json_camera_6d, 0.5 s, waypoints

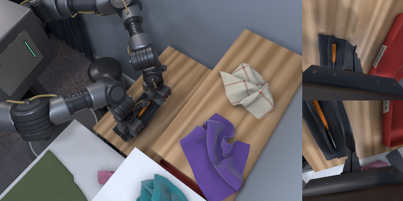R -71 132 1014, 15 54 83, 78 45 -43, 2. L 37 6 1076, 16 54 83, 78 44 -44, 2. Base. Camera 1842, -3 -47 -88
{"right": {"position": [-0.071, 0.132, 1.014], "rotation": [0.606, -0.711, 0.357, 0.782, 0.449, -0.433], "gripper": 0.002}, "left": {"position": [0.037, 0.006, 1.076], "rotation": [0.603, -0.717, 0.350, 0.782, 0.443, -0.438], "gripper": 0.002}, "base": [0.000, 0.000, 0.000]}

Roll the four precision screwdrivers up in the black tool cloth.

{"right": {"position": [-0.140, 0.077, 1.023], "rotation": [0.604, -0.712, 0.359, 0.749, 0.353, -0.560], "gripper": 0.003}, "left": {"position": [-0.033, -0.049, 1.086], "rotation": [0.605, -0.714, 0.354, 0.748, 0.357, -0.559], "gripper": 0.003}, "base": [0.000, 0.000, 0.000]}
